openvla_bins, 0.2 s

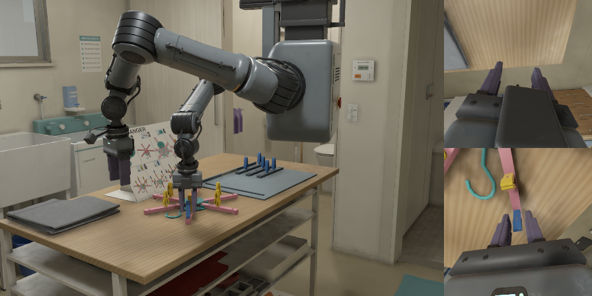R -114 201 1487, 1 98 20, 100 0 -3, 30. L -298 89 1284, 2 98 20, 62 14 -77, 59. Base. Camera 542, -1 -98 -20

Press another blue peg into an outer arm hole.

129 109 126 128 129 127 80 128 128 128 128 128 128 161 128 128 128
